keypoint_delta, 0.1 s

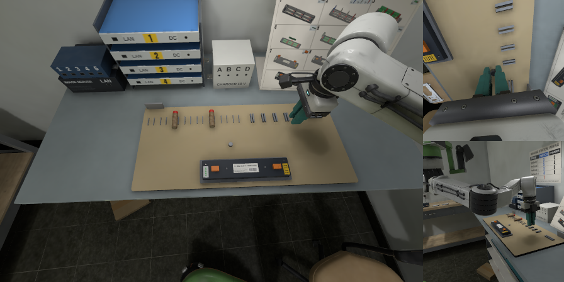R 256 398 264, 0 100 1, -3 -1 100, 13. Base. Head 18 65. Camera 473, 0 91 42, 100 0 0

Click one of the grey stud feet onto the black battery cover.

R470496459499499510500500485 B500500500
